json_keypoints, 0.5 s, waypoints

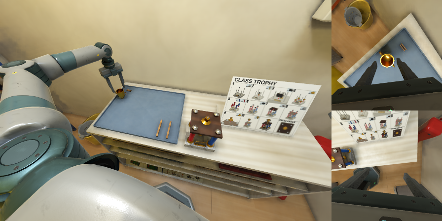R 527 -371 356, 0 0 -100, 0 -100 0, 128. L 541 648 102, 0 0 -100, 95 -30 0, 73. Head 28 49. Camera 124 37 602, 58 31 -75, 47 -88 0
{"right": {"points": [527.3, -370.4, 475.7, 527.1, -296.6, 355.6, 527.1, -444.6, 355.8]}, "left": {"points": [540.8, 647.9, 222.1, 585.2, 634.1, 102.1, 496.4, 662.0, 102.1]}, "head": [0.485, 0.850]}

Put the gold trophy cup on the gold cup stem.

{"right": {"points": [527.3, -370.7, 475.6, 527.0, -296.8, 355.6, 527.0, -444.8, 355.7]}, "left": {"points": [542.2, 648.5, 186.1, 586.6, 635.4, 66.1, 497.3, 661.5, 66.2]}}
